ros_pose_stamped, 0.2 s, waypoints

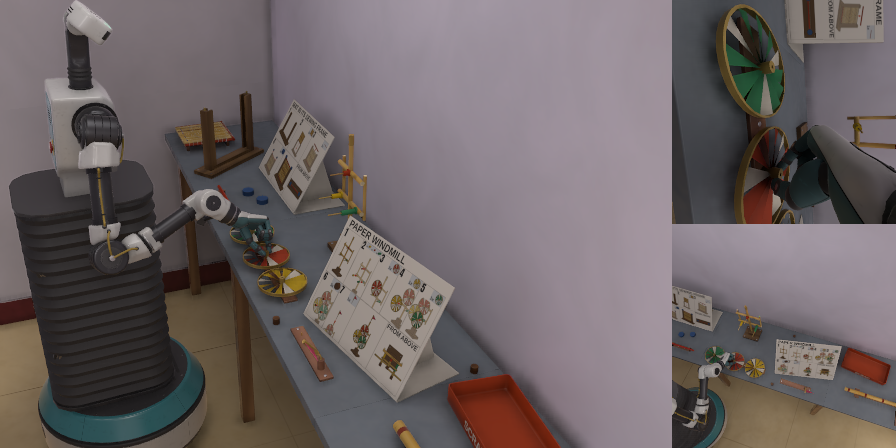R 428 -358 820, 29 -56 -78, 89 46 0, 3, tips 15 33 124, 17 58 125, 6 45 64, -10 42 57, -22 41 52. Base. Camera -164 -2173 1917, 36 81 -47, 91 -41 1
pose: {position: {x: 0.4284, y: -0.3579, z: 0.8200}, orientation: {x: 0.489, y: 0.807, z: -0.174, w: 0.283}}
gripper: {position: 0.0030}
thumb: {thumb_x: 0.0154, thumb_y: 0.0334, thumb_z: 0.1241}
index: {index_x: 0.0165, index_y: 0.0583, index_z: 0.1253}
middle: {middle_x: 0.0063, middle_y: 0.0446, middle_z: 0.0637}
ring: {ring_x: -0.0098, ring_y: 0.0416, ring_z: 0.0566}
little: {little_x: -0.0218, little_y: 0.0410, little_z: 0.0515}
base: {forward: 0.0000, left: 0.0000, turn_left: 0.000}

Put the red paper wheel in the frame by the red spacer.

pose: {position: {x: 0.4282, y: -0.3580, z: 0.8197}, orientation: {x: 0.489, y: 0.807, z: -0.174, w: 0.282}}
gripper: {position: 0.0000}
thumb: {thumb_x: 0.0162, thumb_y: 0.0433, thumb_z: 0.1212}
index: {index_x: 0.0175, index_y: 0.0483, index_z: 0.1222}
middle: {middle_x: 0.0062, middle_y: 0.0445, middle_z: 0.0641}
ring: {ring_x: -0.0099, ring_y: 0.0422, ring_z: 0.0560}
little: {little_x: -0.0216, little_y: 0.0415, little_z: 0.0513}
base: {forward: 0.0000, left: -0.0001, turn_left: 0.000}
